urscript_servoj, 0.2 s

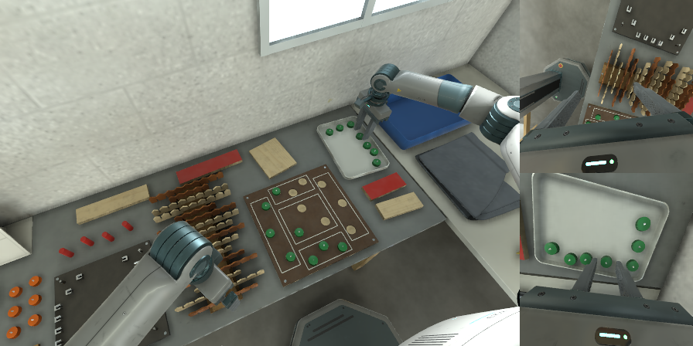R joints 86 38 -94 65 -90 82 -60, 743 -347 37, 0 0 -100, 100 -3 0, 45. L joints 113 73 -97 135 105 -96 -3, 404 360 218, 0 0 -100, 90 43 0, 128. Torso joints 719. Base. Camera 245 292 880, 50 -19 -85, -41 -91 -3
servoj([1.4944, 0.6562, -1.6489, 1.1424, -1.5788, 1.4268, -1.0527]) # right
rq_move(166) # right
servoj([1.9744, 1.2741, -1.6862, 2.3491, 1.8408, -1.6790, -0.0466]) # left
rq_move(0) # left
set_torso([0.719])
set_base([0.000, 0.000, 0.0000])

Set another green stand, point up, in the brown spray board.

servoj([1.4765, 0.6512, -1.6517, 1.1346, -1.5859, 1.4077, -1.0544]) # right
set_base([0.000, 0.000, -0.0002])
